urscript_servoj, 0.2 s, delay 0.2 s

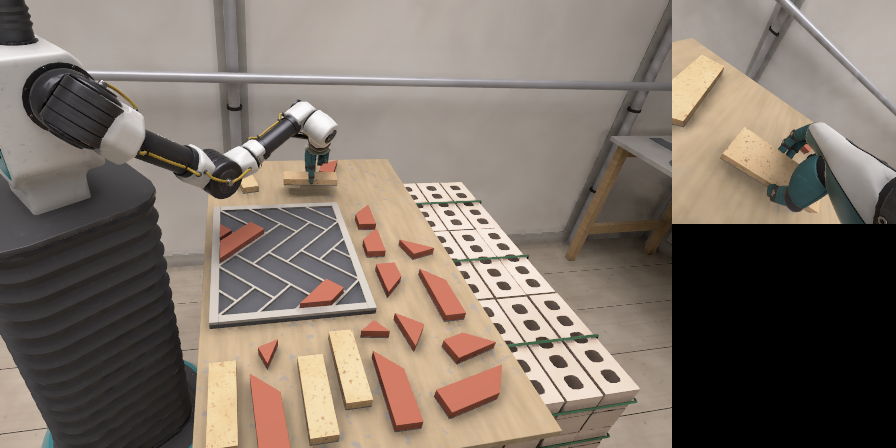R joints 46 -3 65 23 -83 -43, 636 -128 961, 0 0 -100, 68 73 -1, 43, tips 15 16 125, 23 75 126, 6 75 125, -10 40 59, -21 40 53. Torso joints 424. Base. Camera -247 -961 1616, 64 52 -57, 67 -74 8
servoj([0.8000, -0.0509, 1.1276, 0.4060, -1.4543, -0.7464])
rq_move(140)
set_thumb([0.015, 0.016, 0.125])
set_index([0.023, 0.075, 0.126])
set_middle([0.006, 0.075, 0.125])
set_ring([-0.010, 0.040, 0.059])
set_little([-0.021, 0.040, 0.053])
set_torso([0.424])
set_base([0.000, 0.000, 0.0000])

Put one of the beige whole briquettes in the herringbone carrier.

servoj([0.7036, -0.0879, 1.3431, 0.2006, -1.5001, -0.4443])
rq_move(179)
set_thumb([0.018, 0.051, 0.115])
set_index([0.022, 0.056, 0.121])
set_middle([0.005, 0.057, 0.119])
set_ring([-0.010, 0.041, 0.057])
set_little([-0.021, 0.041, 0.052])
set_base([0.000, 0.000, -0.0001])
